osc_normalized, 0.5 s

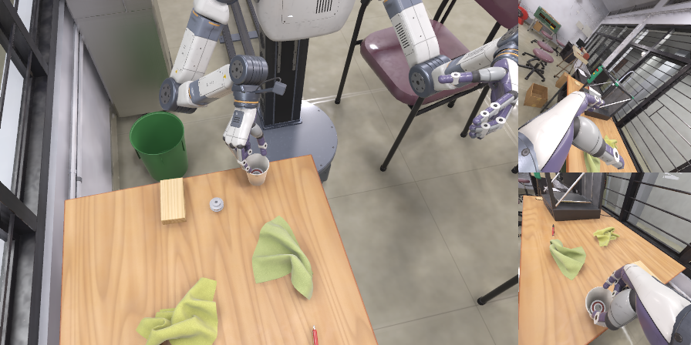R 482 -231 841, 32 28 -91, 66 -75 0, 30, tips 15 15 125, 15 78 126, 6 43 73, -10 41 63, -22 39 57. L 635 122 1143, 4 -99 -10, -100 -3 -7, 96, tips 15 12 123, 21 -106 124, 4 -106 125, -13 -107 122, -28 -104 102. Base. Camera 1059 -343 1712, -52 11 -85, 21 98 -1

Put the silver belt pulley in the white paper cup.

[0.041, -0.162, 0.087, -0.010, 0.016, -0.045, 0.28, 0.000, -0.019, 0.000, 0.000, 0.018, 0.000, 0.000, 0.001, 0.006, 0.001, -0.002, 0.017, 0.002, -0.001, 0.007, 0.000, 0.000, 0.000, 0.000, 0.000, 0.000, -1.00, 0.000, 0.000, 0.000, 0.000, 0.000, 0.000, 0.000, 0.000, 0.000, 0.000, 0.000, 0.000, 0.000, 0.000, 0.000, 0.000, 0.000, 0.000]
